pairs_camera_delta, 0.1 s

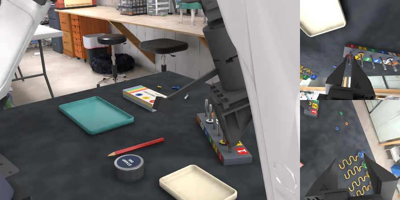R 327 4 347, 23 57 79, 83 -54 15, 75. L 138 65 577, 37 85 37, -11 -35 93, 17. Camera 313, -4 -93 -35

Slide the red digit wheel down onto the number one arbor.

R: position x=+0 y=+0 z=+0 | L: position x=+0 y=+8 z=+3 grip=-4
